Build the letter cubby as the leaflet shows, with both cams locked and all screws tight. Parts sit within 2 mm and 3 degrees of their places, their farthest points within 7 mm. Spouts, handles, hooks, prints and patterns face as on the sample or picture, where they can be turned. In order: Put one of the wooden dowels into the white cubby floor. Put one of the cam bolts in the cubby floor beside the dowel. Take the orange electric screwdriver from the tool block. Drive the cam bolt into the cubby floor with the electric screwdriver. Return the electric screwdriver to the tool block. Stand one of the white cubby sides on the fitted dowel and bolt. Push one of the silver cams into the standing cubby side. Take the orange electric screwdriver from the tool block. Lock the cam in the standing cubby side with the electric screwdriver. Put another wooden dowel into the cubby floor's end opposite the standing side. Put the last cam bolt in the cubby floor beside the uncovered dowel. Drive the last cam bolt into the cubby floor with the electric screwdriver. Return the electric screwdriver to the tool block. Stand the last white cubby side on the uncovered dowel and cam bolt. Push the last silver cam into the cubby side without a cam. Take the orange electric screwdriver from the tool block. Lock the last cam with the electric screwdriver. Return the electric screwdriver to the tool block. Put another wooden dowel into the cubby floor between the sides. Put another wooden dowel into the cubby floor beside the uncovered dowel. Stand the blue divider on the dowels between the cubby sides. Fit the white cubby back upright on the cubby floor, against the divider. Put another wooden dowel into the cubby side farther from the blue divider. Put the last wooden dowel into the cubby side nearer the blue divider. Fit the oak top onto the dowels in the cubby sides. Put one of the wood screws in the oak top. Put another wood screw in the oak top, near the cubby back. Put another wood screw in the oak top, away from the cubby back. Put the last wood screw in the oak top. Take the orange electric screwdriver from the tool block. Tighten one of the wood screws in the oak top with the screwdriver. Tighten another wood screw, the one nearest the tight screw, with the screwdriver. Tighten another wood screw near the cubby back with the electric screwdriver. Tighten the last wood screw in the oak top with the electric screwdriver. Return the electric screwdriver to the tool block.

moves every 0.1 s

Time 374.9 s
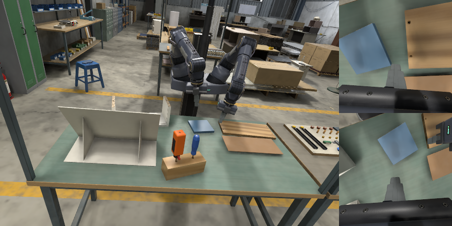C529 R553628494517598504596484476000e521547564 L598657506483598496596516476000e628548564

R498547500
R499550500
R498548501
R499540501
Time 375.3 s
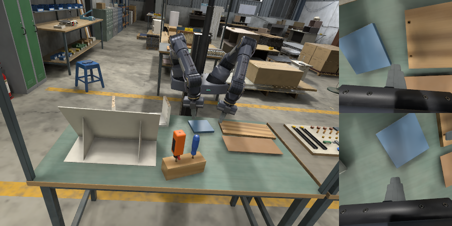C529 R553649494517598504596484476000e521556558 L598657506483598496596516476000e628548564

R499529501
R499515500
hold
hold
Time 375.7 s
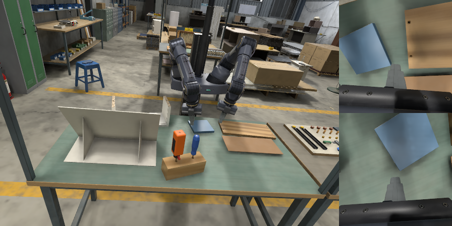C529 R552657493517598504596484476000e521560556 L598657506483598496596516476000e628548564

R501499502
R501501502 L500501501
R501510501 L498510501
R501521501499499500500 L495521500500499500500
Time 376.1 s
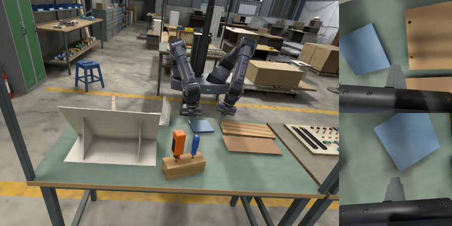C529 R553661494517598504596484476000e521561556 L597660506483598496596516476000e628549563

R501526502 L494526499
R501525502500499500500 L495525500500499500500
R501521501 L497522501
R501517501 L498518501
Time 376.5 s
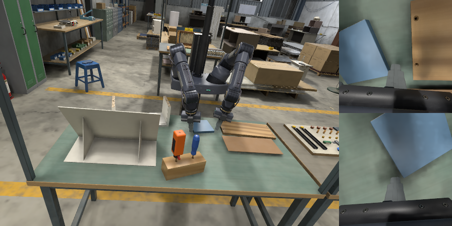C529 R553671494517598504596484477000e522568553 L595671505483599496596516478000e625557560

R503509502 L497509500
R506502502 L495502500
R507498502 L494499500
R506499502 L494499500
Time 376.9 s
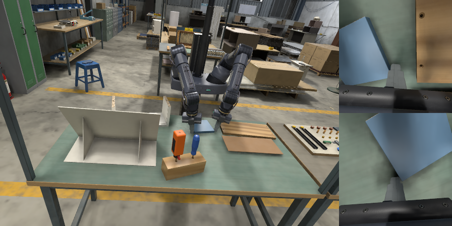C529 R555673494517599503596484477000e524569553 L593673505483599496596515478000e624559559

R505499502 L495499500
R506499502 L495499500
hold
hold
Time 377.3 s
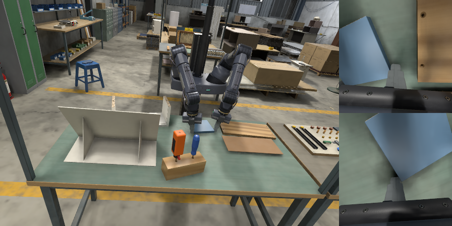C529 R555673494516599503596485477000e524569553 L593673505484599497596515478000e623559559

R505497503 L495496501
R505493503 L495493500
R506488502 L496488500
R506485501 L496485499
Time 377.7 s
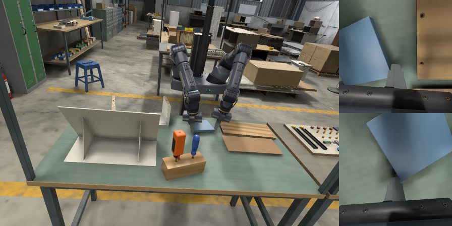C529 R555669494516599503596485477000e524566554 L593669504484599497596515478000e623557560

R506483500 L496482498
R506481498 L496480496
R507480498 L497480496
R507481498 L497480496
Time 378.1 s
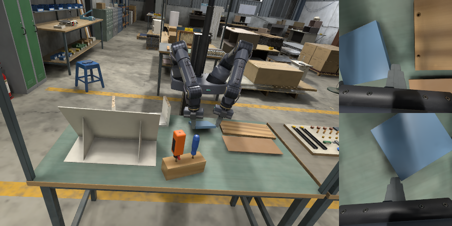C529 R555661492516599503596485477000e524563555 L593662503484599497596514478000e624553561

R506482498 L496481496
R506482498 L496481497
R506482501 L496481499
R506482503499500499500 L495482501
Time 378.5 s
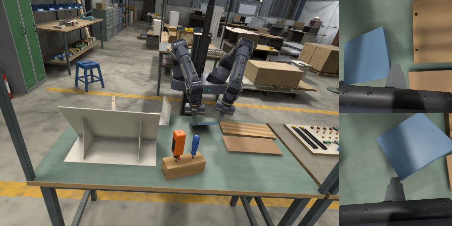C529 R555655491516599503596485477000e524561556 L593655502484599497596514478000e624551563

R505483506497500498500 L495483504496500501500
R505484509495499497500 L494484507493500500500
R503486513491499497500 L493485512490501500500
R502487517488500496500 L492487515488501499500
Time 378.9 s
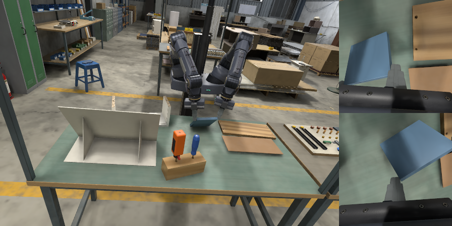C529 R555649495518598492596481480000e521552561 L593650505486598486597510477000e623543568

R502488521485500496500 L492489518484500498500
R501491521483500495500 L491491519481501498500
R502493521481499495500 L492494520481501498500
R501494521482499495500 L492496519482501498500
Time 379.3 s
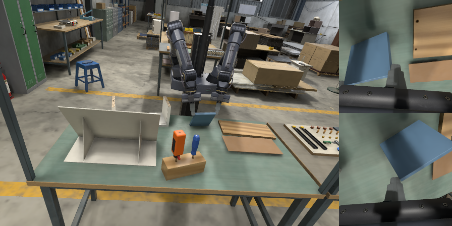C529 R553646503523592468595471486000e515538571 L591647513492592462597498476000e614532580

R502496520483499495500 L492497518482501498500
R502497519484499496500 L492498517483501498500
R503499518487499497500 L493499515486501498500
R503500515489499497500 L493501512489501498500
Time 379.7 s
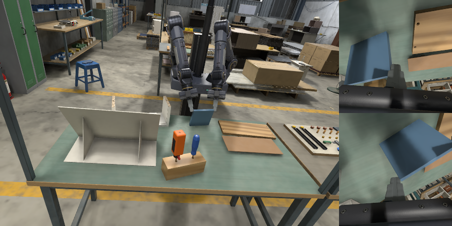C529 R552644509528581448593464494000e515532578 L589646520496581441597488477000e592531594

R504501512492499497500 L494501508492501499500
R504502509495499498500 L495502505495501500500
R505502506 L496502502497502500500
L496502501
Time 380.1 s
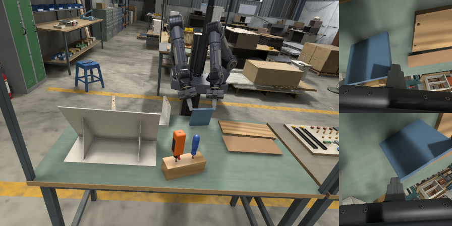C529 R551644512529576442592461496000e515531578 L589646522497576435596485478000e582534600

hold
hold
R504502507 L496502505
R503502511 L496502509
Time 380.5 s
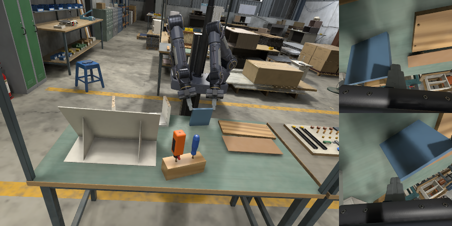C529 R551644513529576442592461496000e515531579 L589646523497576435596485478000e581534600

R501502509 L499501508
R499501504 L503501504
R494500500 L507500502
R490497499 L511497503
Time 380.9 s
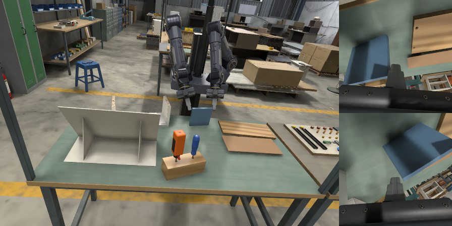C529 R549645514530577443592461497000e512531580 L590646524496576435596485477000e582534600

R490487499 L512488504
R492479500500501500540 L511479503501500500500
R497476501505505498540 L516473505506500500500
R502479502510510496540 L525473507511500499500
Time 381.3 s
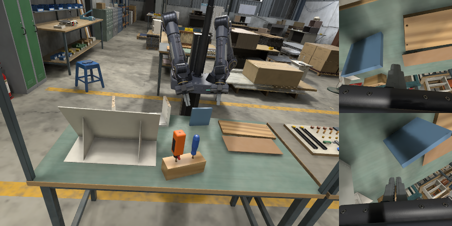C529 R546636513529579445591460490011e507527586 L596637526496580440596487476000e593525602

R511484503515515495540 L541483509516500499500
R517489504518519495526e528490503 L554493512520500498500
R522493505519522496500e533493499 L560499513522500498500
R522496506518522497500e534496496 L559503513522500498500
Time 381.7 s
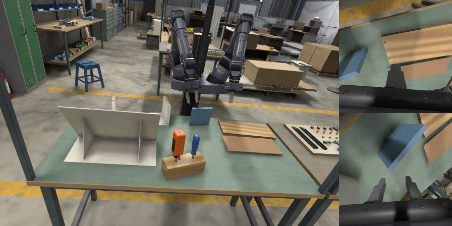C529 R553632515520590461580462454044e517523588 L619634531498594466596492473000e628517599

R521497506517523497500 L558505514522499498500
R521498505516523498500 L556506514522499498500
R522499506516524500500 L549505513519500499500
R521500506516524501500 L537503510514500499500
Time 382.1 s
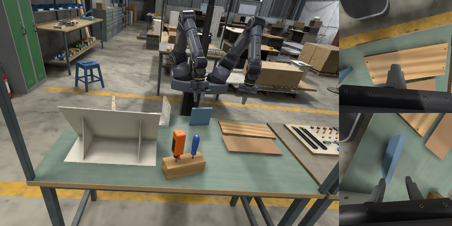C529 R563632517510597479557477421044e532523586 L641636537499600495596500472000e645521595

R521500506515525502500 L521501507508500499500
R520500506514524503500
R519500506512522503500
R515500505510518503500
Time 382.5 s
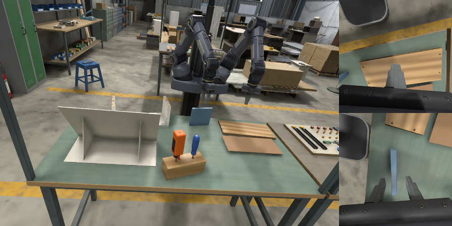C529 R571632520501600496527496404044e546528583 L645637538500600500596500472000e647522593

R508500503506510502500
hold
hold
R499499501499500500500
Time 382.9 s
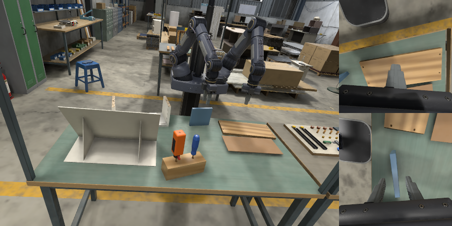C529 R573632520500600500521500402044e549530581 L645637538500600500596500472000e647522593

R500499501
hold
hold
hold
R494513501500499500500
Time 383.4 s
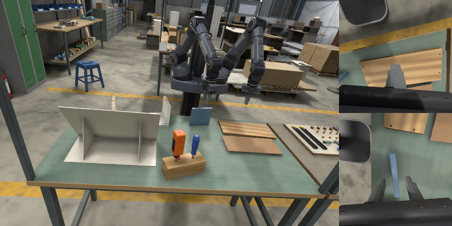C529 R573632520500600499521499402044e550530582 L645637538500600500596500472000e647522593

R490527500501498499500
R491535500501498499500 L499499500
R494538500
R497540501
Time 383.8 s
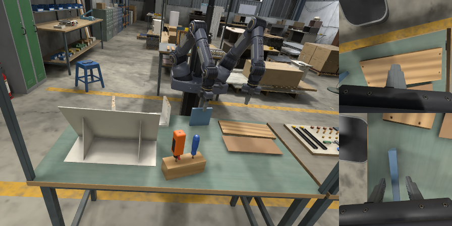C529 R570646519500600501524500403044e550535575 L645637538500600500596500472000e647522593

R499540502
R500533502
R500524501
R500516501
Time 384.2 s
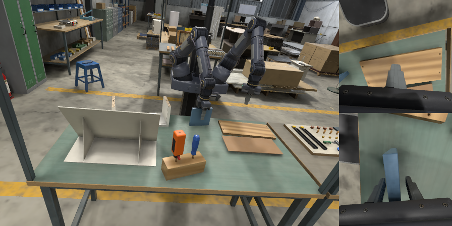C529 R569661520500600501524500403044e553543569 L645637538500600499596500472000e647522593

R499511501
R499506501
hold
R499502501500500500460
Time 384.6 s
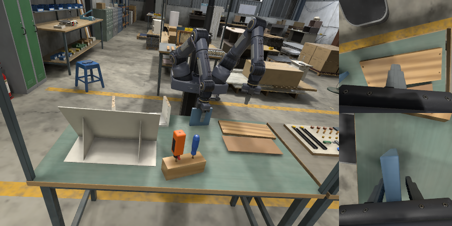C529 R569663520500600500524500403044e553545568 L645637538500600499596500472000e647522593

R499502501500500500460
R499502501500500500460
hold
R500502501500500500472
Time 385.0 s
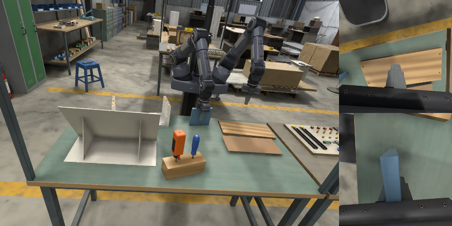C529 R569663520500600500524500403016e553545568 L645637538500600499596500472000e647522593

hold
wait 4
R499492501
R499481501500499500500
R498469501500494500500
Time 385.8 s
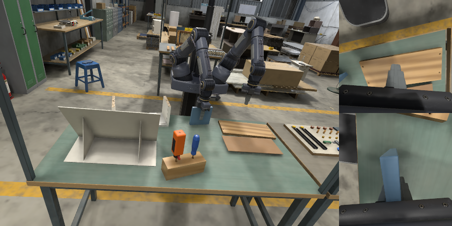C529 R569660519500600500524500403016e553543570 L645637537500600500596500472000e647522593

R495463502500488500500
R486456501500482500500
R476451500500477500500
R465453500500474500500
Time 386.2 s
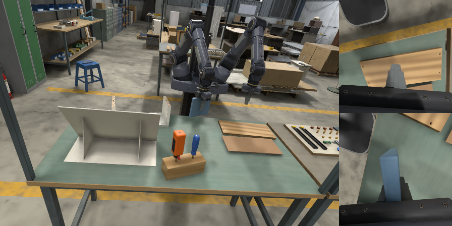C529 R564642519500600500548500412016e544533576 L645637538500600500596500472000e647522593

R458458500500473500500
R452467500501474500500
R448472499501474500500
R445478499500473500500
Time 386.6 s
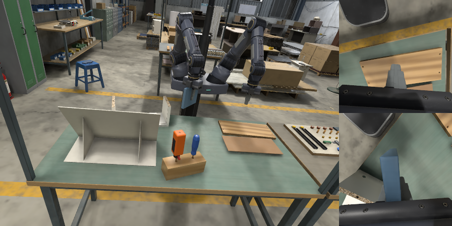C529 R544627518500600500578500438016e527526582 L645637538500600500596500472000e647522593

R444483500500473500500
R443488500500474500500
R443492499500474500500
R443497499500474500500
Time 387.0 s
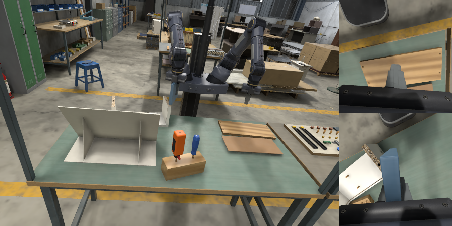C529 R519622517501600501596500473016e513526586 L644637538500600500596500472000e647522593

R443502499499474500500
R443506500499474500500
R442510500500474501500
R445515500500481501500
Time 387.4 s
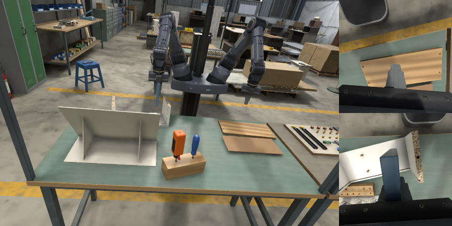C529 R493624516501600501599499512016e501530585 L644637538500600499596500472000e647522593

R447519499500490500500
R448524499500496500500
R451529500
R455533500499500501500
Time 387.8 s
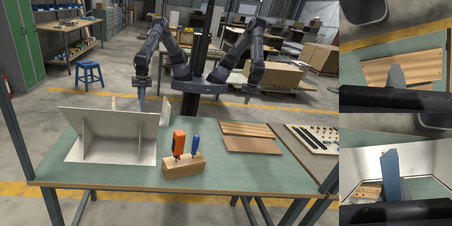C529 R471635515501600501598499521016e492539581 L644637538500600499596500472000e647522593

R458536500
R467533500
R477527501
R489514501
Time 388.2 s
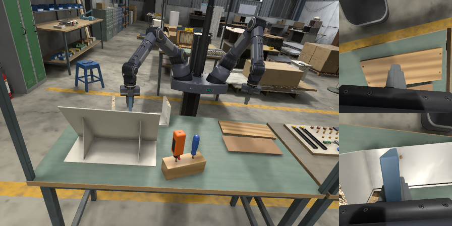C529 R456650514500600500598499521016e484551576 L644637538500600499596500472000e647522593

R497504501
hold
hold
hold
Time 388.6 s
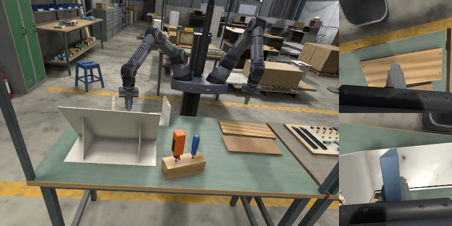C529 R455651514500600500598500521016e484552575 L644637538500600500596500472000e647522593

hold
R501497501
hold
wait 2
R509499502
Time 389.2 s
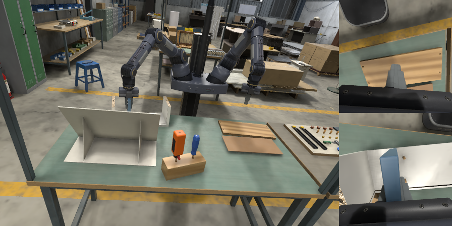C529 R455651514500600500598500521016e484552576 L644637538500600500596500472000e647522593

R517500504
R519502504500499500500
R514504503
R508506502
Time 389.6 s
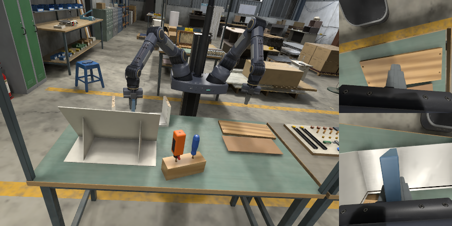C529 R462653515500600500598500522016e486550576 L644637538500600500596500472000e647522593

R503507501
R501507502
R501506501
R501503501
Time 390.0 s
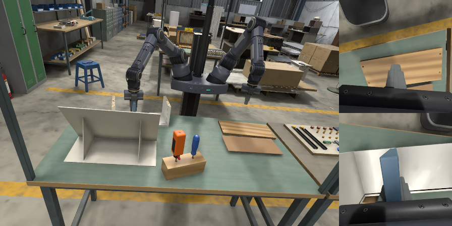C529 R462656516500600500598500522016e486551575 L644637538500600499596500472000e647522593

hold
hold
R501506501
R501512501
R501516501
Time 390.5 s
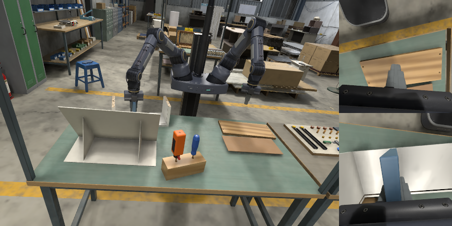C529 R462657516500600500598500522016e486552574 L644637538500600499596500472000e647522593

R501518501
R501521501 L500500500
R501523501
R501522501
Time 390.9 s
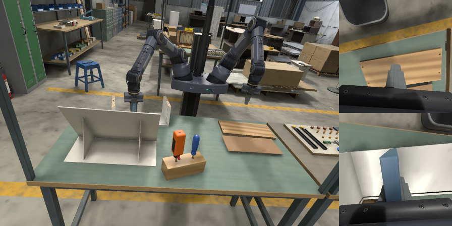C529 R462659516500600500598500522016e485554573 L645637538500600499596500472000e647522593

hold
hold
R501515501 L505502493501509500524
R501510501 L513505486501520499500
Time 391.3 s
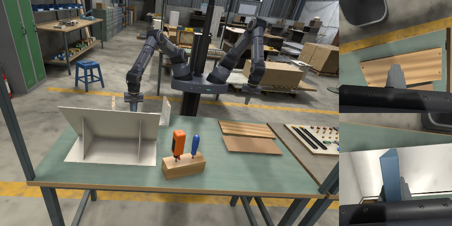C529 R462659516500600500598500522016e485554573 L646637537500600500594500467000e648523592

R501504501 L517510482500526499500
R501500501500500500524 L518514483500529500500
R501499501 L519517484500531500500
R501497501 L519517485499530500500
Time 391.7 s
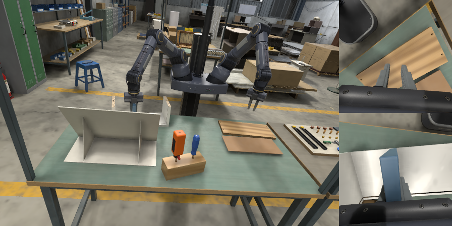C529 R462659516500600500598500522016e486553574 L654643529500600501572500431024e654530585

R501484501 L519518484499531500500
R501469501 L519518484500531500500
R500459501 L519518484500530500500e513522484
R501456501500500500484 L519516484500529500500e513522486
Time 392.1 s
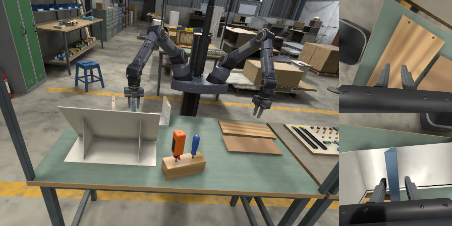C529 R462648515500600500598500522040e487547577 L662651522500600501534500406024e661538579

R502454501500498500500 L518512485500527500500e513520489
R507453501500495500500 L516508486500523500500
R524460501500489500500 L509503493499513500500
R541469500500484500500 L503500498
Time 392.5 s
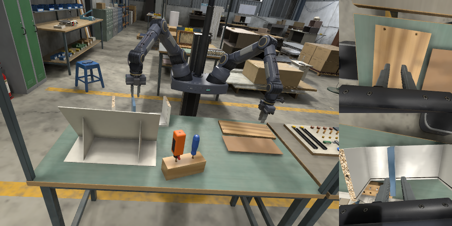C529 R467629515500600500595500530024e491538583 L668655517500600501503501400024e666545576

R554479500500482500500
R558491499500482500500 L500500501500500500500
R560498499500481500500 L500500501
R559503500501482499500
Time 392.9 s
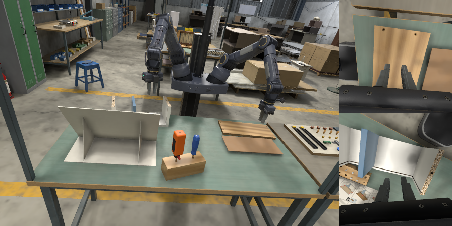C529 R492624515500600500583501555024e498531586 L669655517500600500502500400024e666545576

R558506500501482499500
R559509499500482500500
R559511499500482500500
R558512500500482500500
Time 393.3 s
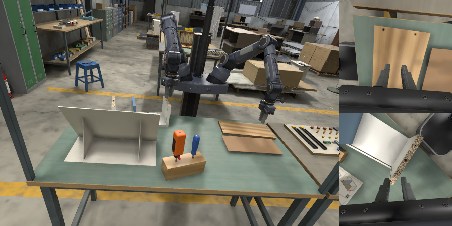C529 R517628515500600500565500576024e505530583 L669655516500600500502500400024e666545576

R557514500500482500500
R557517499499482499500e517511481
R556519500500482499500
R555520500500482500500
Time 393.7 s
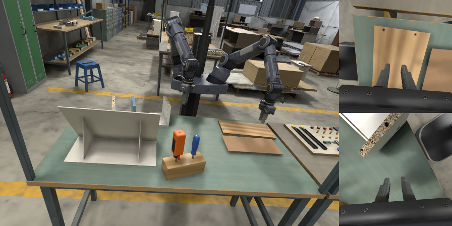C529 R542635515500600500542500591024e514534575 L669655516500600500502500400024e666545576

R556522499500481500500
R555524499500481499500
R553527499499482499500
R550528500499483500500
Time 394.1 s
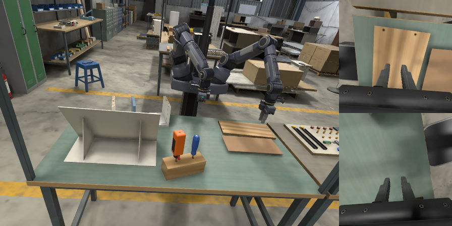C529 R566646515500600500516500599024e526542566 L669655516500600500502500400024e666545576

R542526501500485500500
R530520500500489499500
R515511500499493499500
hold
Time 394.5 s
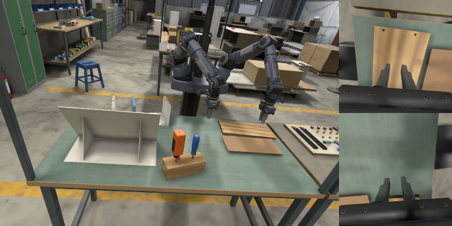C529 R580655515500600500498500600024e536550561 L669655516500600500502500400024e666545576

hold
R499500501500501500500
R499500501
B501500500
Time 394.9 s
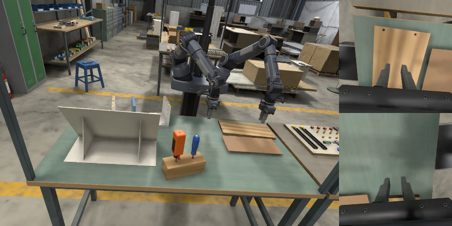C529 R580655515500600500498500600024e536550561 L669655516500600500502500400024e666545576

B508503500
B520508500
B534514500
B544518500
